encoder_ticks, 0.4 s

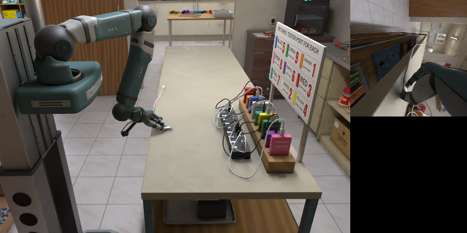R joints -44 78 130 -89 -65, 362 260 12, 80 1 -60, -1 100 1, 4, tips 15 32 124, 16 58 126, 6 44 67. Torso joints 800. Base. Camera 421 -872 639, -1 89 -45, 100 0 -1
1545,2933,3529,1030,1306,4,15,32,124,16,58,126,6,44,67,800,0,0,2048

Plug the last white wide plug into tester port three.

1552,2903,3539,1069,1323,0,19,52,118,19,42,120,6,45,64,800,0,0,2048
